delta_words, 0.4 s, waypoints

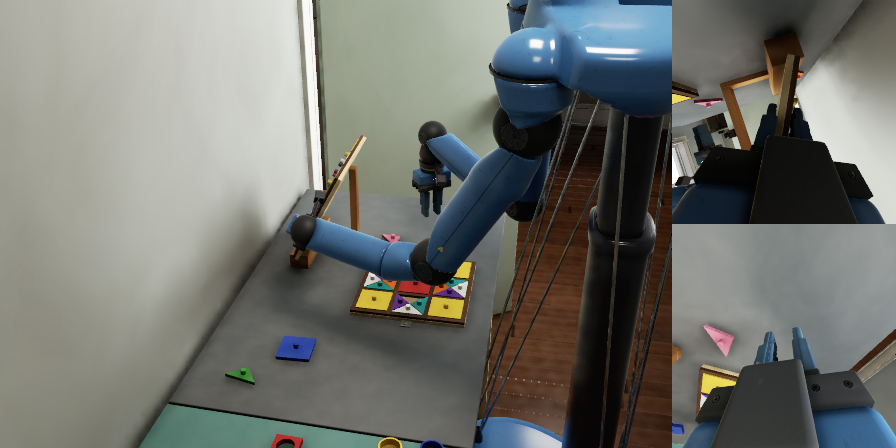R 220 995 1866, 0 100 0, 94 0 35, 25. L -111 945 1673, -4 51 86, -85 -47 24, 22. Base. Camera 1858, -2 48 88, 100 4 0

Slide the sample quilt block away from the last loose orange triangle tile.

R right 0 L left 21 up 1 near 77 close 22 B500500500
